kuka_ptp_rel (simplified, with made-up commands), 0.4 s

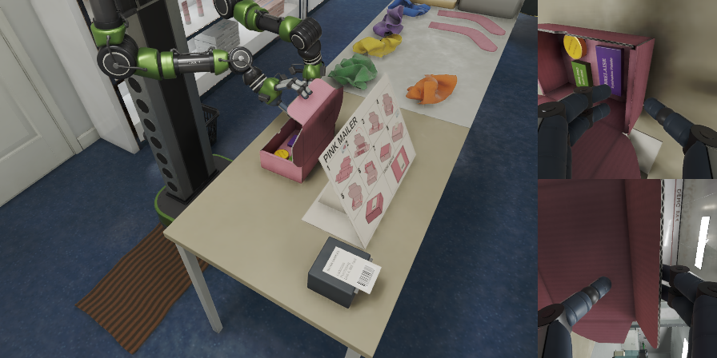R joints -42 -12 98 -38 -53 55, 523 -22 972, 100 1 -4, 4 1 100, 42, tips 0 -26 145, 12 33 146, -12 33 146. L joints -13 -2 96 -16 -88 -72, 480 105 867, 18 -43 -89, 2 90 -43, 36, tips 0 27 145, 12 -26 147, -12 -26 147. Torso joints 749. Base. Camera 935 -807 1597, -40 56 -73, 84 54 -5

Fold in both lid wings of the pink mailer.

R: PTP_REL {A1 -3.04, A2 -3.11, A3 9.48, A4 6.34, A5 -10.89, A6 -3.95}
R: GRIP(36.1)
R: SET_index({index_x 0.0, index_y -8.1, index_z 0.2})
R: SET_middle({middle_x 0.0, middle_y -4.2, middle_z 0.2})
L: PTP_REL {A1 10.57, A2 -0.22, A3 5.78, A4 10.11, A5 15.21, A6 -34.33}
L: GRIP(36.3)
